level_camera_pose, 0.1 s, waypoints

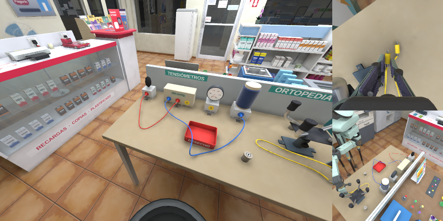R 650 457 202, 10 99 6, -72 11 -68, 12. Base. Camera 516, 0 64 76, 100 0 0
R663614301510599506428511432012 B500500500

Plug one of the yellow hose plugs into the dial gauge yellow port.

R648602303508599507440510421000 B499500500
